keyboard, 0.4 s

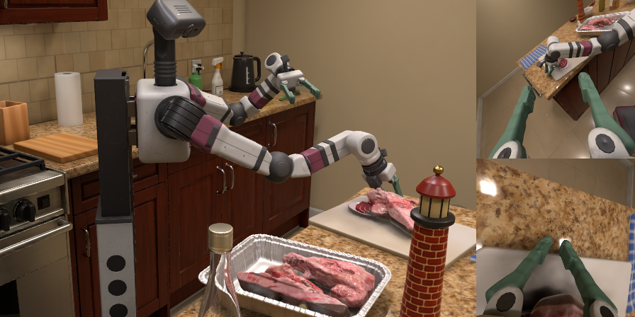R 464 567 1503, 55 82 14, 64 -31 -70, 15. L 220 316 1772, 39 37 -84, -92 14 -37, 77. Camera 590, 1 29 96, 100 -2 0

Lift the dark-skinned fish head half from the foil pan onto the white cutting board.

R> a14 f1 s37 j1 x1
